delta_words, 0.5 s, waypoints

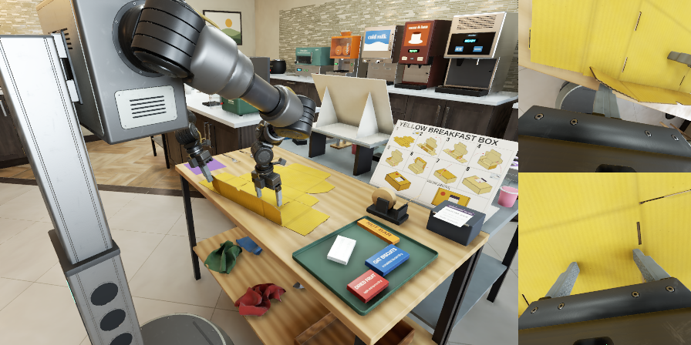R 30 552 984, 13 98 13, 73 0 -68, 95. L -217 507 1077, 36 93 -6, 70 -32 -64, 0. Base. Camera 1349, -1 41 91, 100 2 0

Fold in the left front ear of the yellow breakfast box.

R left 1 down 9 near 3 tipaway 0 open 1 L right 69 down 5 near 2 tipnear 2 tipright 2 B500500500
